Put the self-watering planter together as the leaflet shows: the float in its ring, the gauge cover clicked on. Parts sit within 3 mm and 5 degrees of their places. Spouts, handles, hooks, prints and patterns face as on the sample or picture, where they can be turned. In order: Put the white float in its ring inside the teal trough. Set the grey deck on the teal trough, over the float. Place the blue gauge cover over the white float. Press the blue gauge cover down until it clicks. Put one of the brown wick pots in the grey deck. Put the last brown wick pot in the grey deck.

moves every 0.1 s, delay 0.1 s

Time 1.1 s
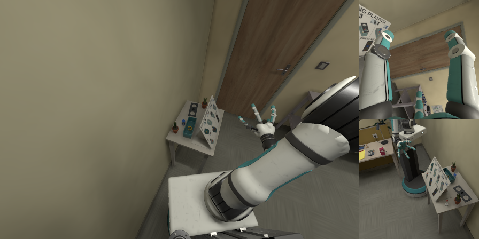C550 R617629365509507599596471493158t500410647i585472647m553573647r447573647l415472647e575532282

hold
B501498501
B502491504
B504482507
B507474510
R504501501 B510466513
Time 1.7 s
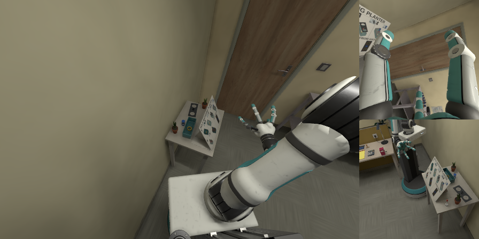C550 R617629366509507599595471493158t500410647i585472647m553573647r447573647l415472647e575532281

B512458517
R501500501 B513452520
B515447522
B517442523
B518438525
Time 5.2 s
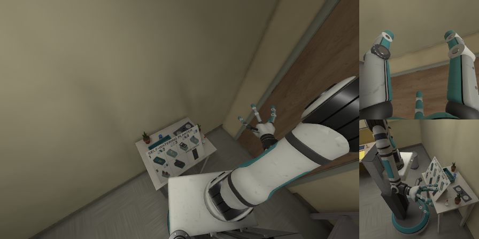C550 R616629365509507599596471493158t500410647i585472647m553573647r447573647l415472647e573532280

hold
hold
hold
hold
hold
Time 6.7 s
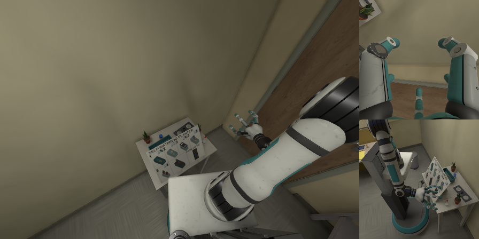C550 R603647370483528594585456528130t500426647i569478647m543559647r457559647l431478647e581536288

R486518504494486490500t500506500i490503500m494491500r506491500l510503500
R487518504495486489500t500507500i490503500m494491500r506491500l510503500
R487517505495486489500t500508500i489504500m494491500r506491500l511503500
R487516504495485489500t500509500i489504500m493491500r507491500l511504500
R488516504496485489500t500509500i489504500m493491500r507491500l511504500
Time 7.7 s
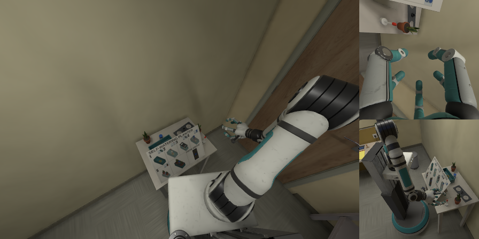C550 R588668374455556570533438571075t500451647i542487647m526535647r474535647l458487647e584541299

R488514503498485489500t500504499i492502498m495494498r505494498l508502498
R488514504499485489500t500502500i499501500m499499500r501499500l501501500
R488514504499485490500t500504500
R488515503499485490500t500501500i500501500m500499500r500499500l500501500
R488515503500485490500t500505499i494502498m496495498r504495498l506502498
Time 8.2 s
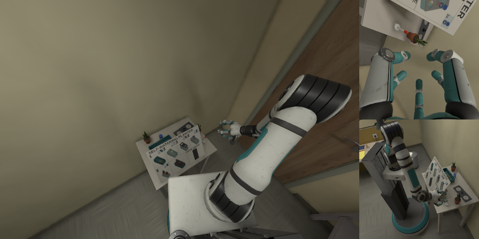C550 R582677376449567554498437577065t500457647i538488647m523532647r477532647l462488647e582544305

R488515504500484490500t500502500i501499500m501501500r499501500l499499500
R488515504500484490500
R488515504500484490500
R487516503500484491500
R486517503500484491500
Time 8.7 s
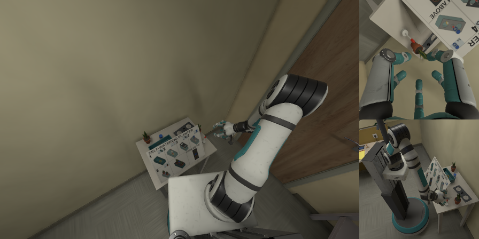C550 R575686378448577538463440571065t500459646i538487646m524532646r476532646l462487646e580548313

R485518504501484491500
R484518504501484492500
R484520505501485492500
R484520504501487493500
R490513502500492496500
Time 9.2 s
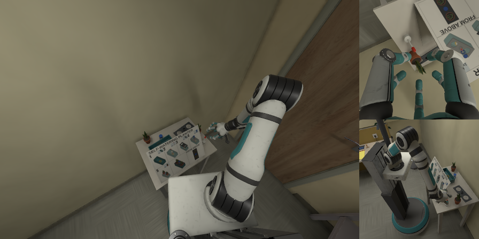C550 R567697381452584524435447555065t500459646i539487646m524533646r476533646l461487646e576554322

hold
R500499499
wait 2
R500499499
hold
R500499498
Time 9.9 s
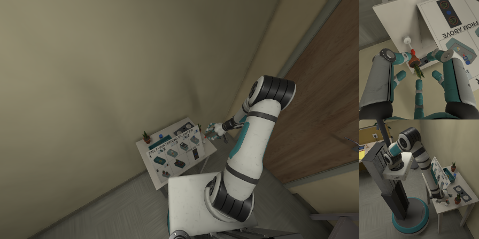C550 R565699381453585521432449552065t500459646i539487646m524533646r476533646l461487646e575556324

R500498498
hold
hold
hold
R498505500500499500500t500503500i497501500m498498500r502498500l503501500
R497511501500498499500t500507500i494502500m496495500r504495500l506502500
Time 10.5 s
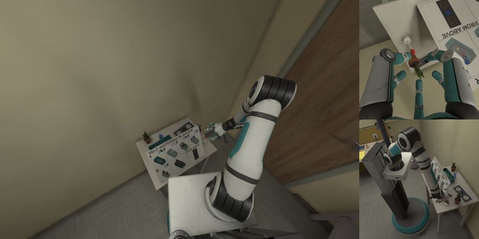C550 R565699381453585522432449552065t500459646i539487646m524533646r476533646l461487646e575555324

R496514503t500509500i491503500m494492500r506492500l509503500
R496513503501499500500t500510500i489504500m493491500r507491500l511504500
R496513502501498499500t500511500i489504500m493491500r507490500l511504500
R496513502500498499500t500511500i489504500m493491500r507491500l511504500
R497512503500498499500t500502499i496501498m498496498r502496498l504501498
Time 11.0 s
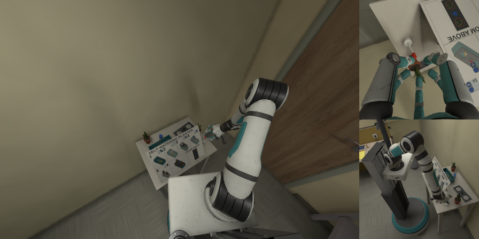C550 R563707382453586520429450550040t500472647i527491647m516523647r484523647l473491647e575561329

R497513502t500506497i491503496m494492496r505492496l509503496
R496513502501499499500t500502500i498501500m499498500r501498500l502501500
R496513501500498499500t500501500i499500500m499499500r501499500l501500500
R497513501t500502499i496501498m498497498r503497498l504501498
R498514501500499500500t500499501i501499501m501501501r500501501l499499501
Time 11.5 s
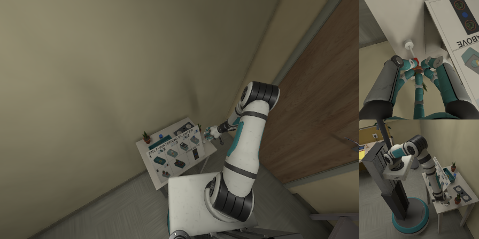C550 R561714384454587519427451547024t500479646i519494645m511516645r488516645l481494645e574567333

R498513501501499500500t500498501i502499501r499502501l498499501
R498512500t500501500i498501500m499498500r501498500l502501500
R499507499500499499500t500506497i492503496m495493496r505493496l508503496
Rt500508497i490503495m494491495r506491495l510503495
Rt500498501i504499502m502503502r498503502l496499502
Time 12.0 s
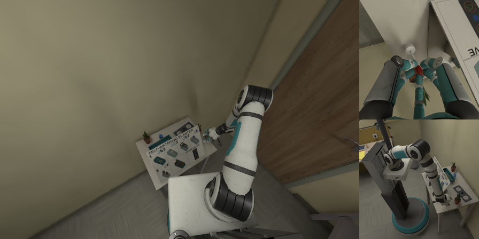C550 R560721385454587518426451546018t500481645i516495644m510513644r491513644l484495644e575573337

Ri505498503m503504503r497505503l495498503
Rt500499500i500500501m499500500r500500501l500500501
Rt500506498i492503496m495493496r505493496l508503496
Rt500499501i502500501m501501501r499501501l499500501
Rt500501502i501500503m501501503r499501503l499500503
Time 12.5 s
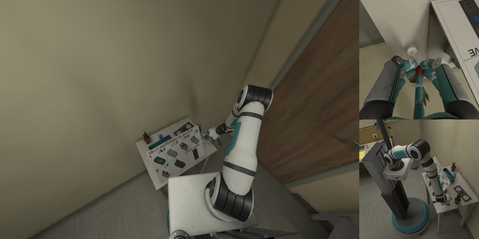C550 R560721385454587518426451546014t500483644i514495644m508511644r492511644l486495644e575572337

Rt500498501i502499501m501502501r499502501l498499501
Rt500504498i494502497m496496497r504495497l506502497
Rt500501501i500500501m500500501r500500501l501500501
Rt500503501i499500502m499499502r501499502l501500502
Ri504499502m503503502r498503502l496499502
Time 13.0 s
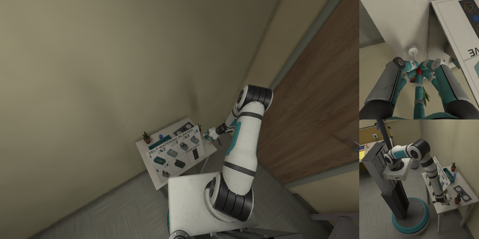C550 R560721385454587518426451546013t500484645i514496645m508511645r492511645l487496645e575572337

Rt500505500l497499500
Rt500505500r498502500
Rt500505500
Rt500505500m500501500
Rt500501499i498500499m499499499r501498499l501500499
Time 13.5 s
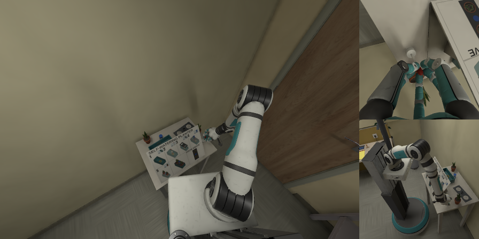C550 R560721385454587518426451546015t500489647i517495647m511514647r490514647l483494646e575572337

Rt500503497i494502497m496495497r505493496l506502497
Rt500502498m497496498r504494497l505502498
hold
Rr503497498
Rt500504498m497498499
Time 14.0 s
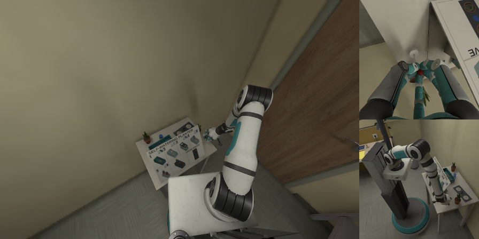C550 R560721385454587518426451546011t500490646i513496645m509512645r491512646l487496645e575572337

Rr503496498l502501499
Ri498500499
R500497499
R500488499501500500500
R499476500502500499500
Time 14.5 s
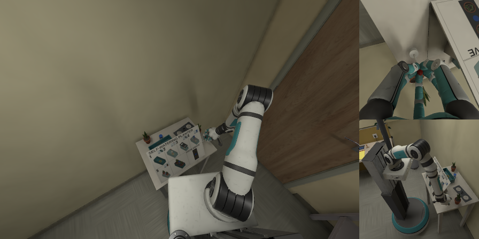C550 R560721385454587518426451546011t500490646i513496645m509512646r491512646l487496645e575572336

R497464500503498498500
R494456501504497498500
R492451502504496498500
R492449502504495497500i497501499m497498498r504496497l503501499
R492449502505495496500t500505498
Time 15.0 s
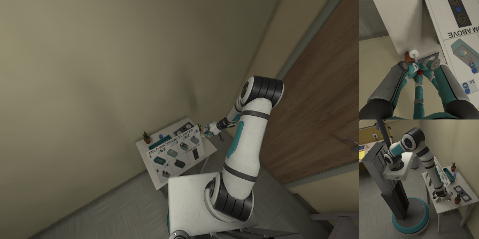C550 R558698386457587522422452539011t500490646i513496645m509512646r491512646l487496645e567552324

R490449502505494496500t500505497m496497498r504495497l504501498
R483451502504492496500i496501498
R476456501504491496500t500505497
R466467499503489497500m496497497
R458477499501487497500
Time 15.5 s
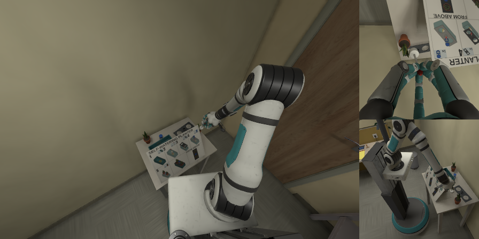C550 R550674387461589524414455525011t500490646i512497645m509512646r491512646l488496645e558539310

R452490498498485497500
R450501497497485496500
R450509496496485496500
R451513495496485497500
R452515494496485497500
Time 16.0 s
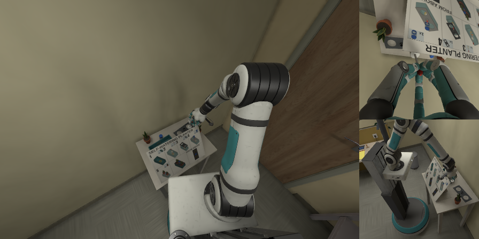C550 R524670386463592510407462502011t500490646i512497644m509512645r491512646l488496645e547538310

R452517493496486496500
R452518493496487495500
R453519492497487495500
R454520491497487496500
R455522490497488496500
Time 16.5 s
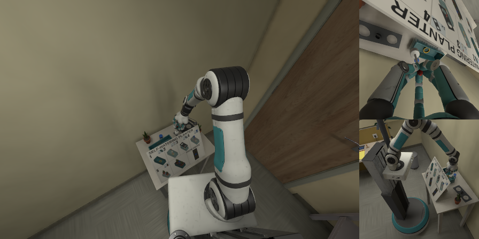C550 R497681382471595494407470479010t500490646i512497644m509511645r491512646l488496645e533546319

R457524489498489496500
R459525487498490496500m497497498l504500498
R463525487498493498500
R467524488498495499500
R475519490498497499500
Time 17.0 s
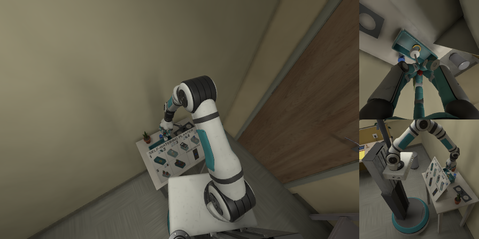C550 R474695376481597484410476463010t500490646i512497644m509511645r491512646l488496645e516557325

R483514492498498500500
R492507495
R498501498
hold
hold
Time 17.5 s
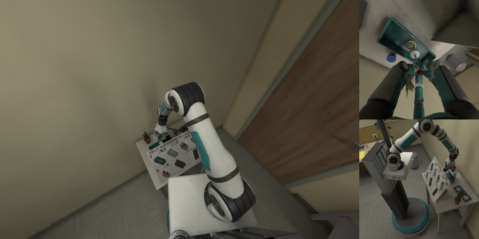C550 R465702372482596480412476460010t500490646i512497644m509511645r491512646l488496645e510564327

hold
hold
R502498500l505499497
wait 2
Rl503502498
hold
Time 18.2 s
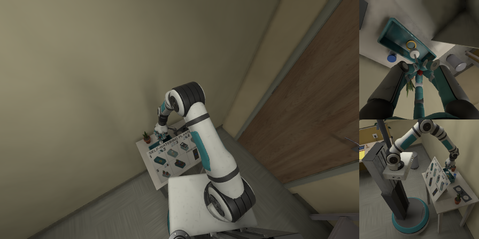C550 R465701373482596481412475460010t500490646i512497644m509511645r491512646l488496644e510563327

R501501499
R501509499501500500500
R500519499502500499500m497498499r504495497l504500498
R500526499
R500527500501500500500
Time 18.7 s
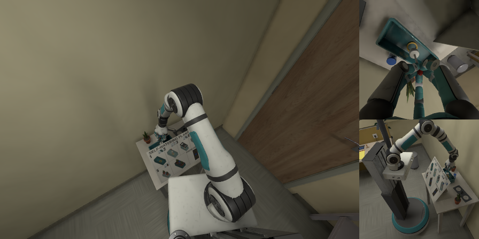C550 R465707373483597482411477460011t500490646i512497644m509512646r491512646l488496644e509566328

R501521500
R501512499
R501507499
R501507499
R501507499
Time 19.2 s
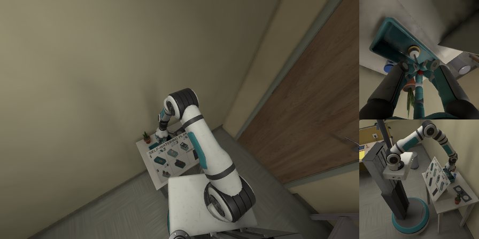C550 R465717373483597482412477459011t500490646i512497644m509512646r491512646l488496644e507573332

R501506499
R501503499m496498498l505499498
hold
Rm496497498l503501498
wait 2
Rt500503499i498500499m498499499r502497499l502500499
R502499499t500499500i500500501m500501500r500499500l500499500
Ri501500500r500501500
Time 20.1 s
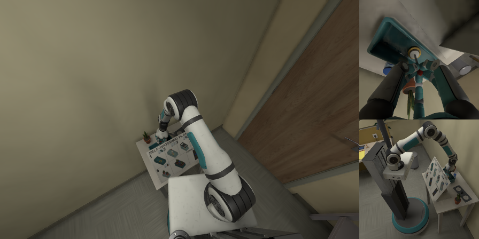C550 R465719373483597483412477459011t500490647i512497645m509512646r491512646l488496644e506575333

Rm500501500r500501500l499500500
Rt500499500i501500499m501501500r499501500l499500500
Ri501499500m501501500r499501500l498500500
Rt500494500i505498500m503504500r497504499l495498500
Rt500491500i506498501m503505500r497505500l494498501
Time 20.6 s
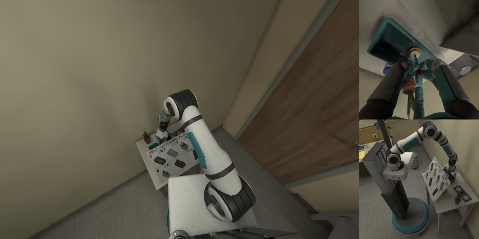C550 R465719373483597482412477459015t500488647i514496645m510513646r490514646l486495644e506575333

Rm502504501r498504501l495498502
Ri503499502m501501501r500501501
hold
hold
R501485500502499501500t500496500i504498500m502503500r498502499l496499500
R503472503504499502500r497503500
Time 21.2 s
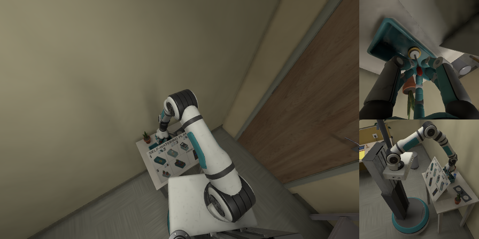C550 R465719373483597482412477460026t500479647i520494647m513517647r488517647l480493646e506575333

R507472510508500504500
R511483518512500505500r499502500
R513494523515500506500t500499500i501500500
R514503525516499505500
R514506522517499500500
